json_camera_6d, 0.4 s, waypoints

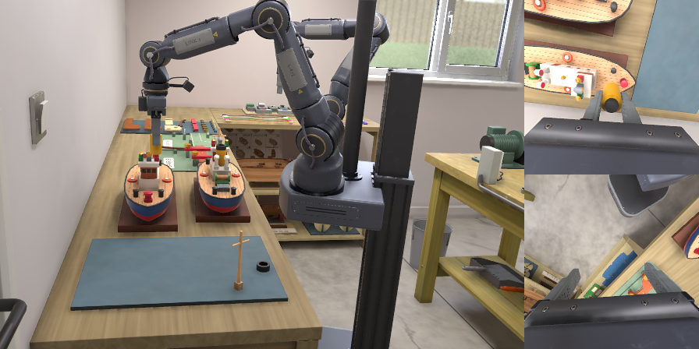R 101 -330 1988, -6 96 28, -57 19 -80, 110. L -286 -96 1376, -6 96 28, 24 28 -93, 30. Base. Camera 563, 6 -96 -28
{"right": {"position": [0.101, -0.330, 1.988], "rotation": [0.817, 0.210, -0.537, -0.573, 0.192, -0.796], "gripper": 0.110}, "left": {"position": [-0.286, -0.096, 1.376], "rotation": [0.969, -0.014, 0.245, 0.239, 0.283, -0.929], "gripper": 0.030}, "base": [0.000, 0.000, 0.000]}

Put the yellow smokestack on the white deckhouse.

{"right": {"position": [0.101, -0.330, 1.988], "rotation": [0.817, 0.210, -0.537, -0.573, 0.192, -0.797], "gripper": 0.110}, "left": {"position": [-0.317, -0.143, 1.459], "rotation": [0.980, 0.003, 0.201, 0.192, 0.285, -0.939], "gripper": 0.000}, "base": [0.000, 0.000, 0.000]}
